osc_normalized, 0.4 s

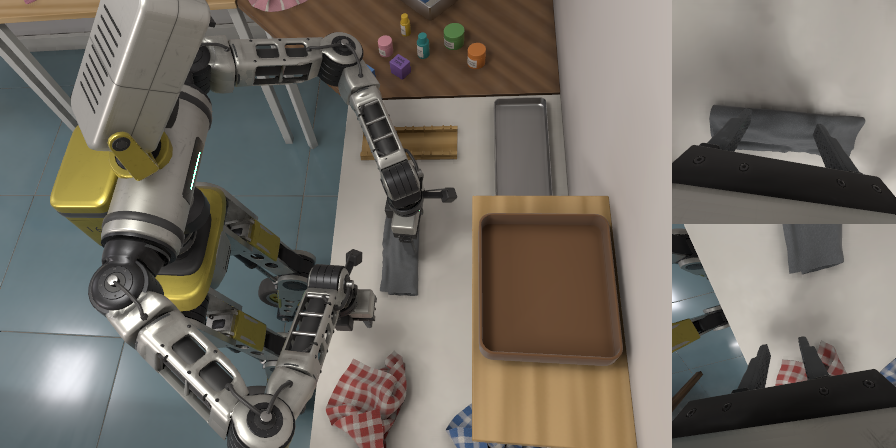R 349 -140 70, 8 0 -100, 100 -1 8, 40. L 455 75 49, 7 0 -100, -11 -99 -1, 87. Base. Camera 549 -502 1222, -20 44 -88, 98 10 -17

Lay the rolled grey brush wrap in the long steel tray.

[0.088, 0.101, -0.017, -0.002, 0.028, 0.001, 0.13, -0.029, 0.111, 0.017, 0.010, 0.023, -0.393, -0.61, 0.000, 0.000, 0.000]
